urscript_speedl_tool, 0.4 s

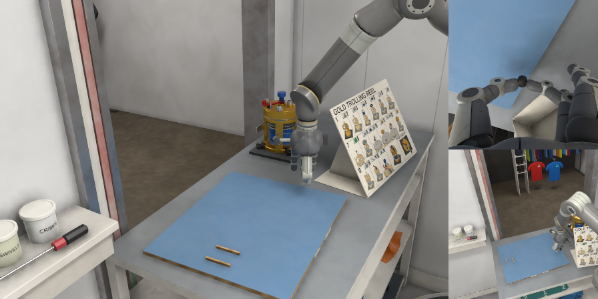R 230 671 1225, 0 100 0, 10 0 99, 14, tips 0 -21 158, 30 95 176, 0 16 160, -30 95 176. Base. Camera 1522, -2 41 91, 100 4 0

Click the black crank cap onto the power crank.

speedl(in_tool([0.000, 0.012, -0.139, 0.00, 0.00, 0.00]), a=5)
rq_move(255)
set_thumb([0.000, 0.000, 0.000])
set_index([0.000, 0.000, 0.000])
set_middle([0.000, 0.000, 0.000])
set_ring([0.000, 0.000, 0.000])
set_base([0.000, 0.000, 0.000])
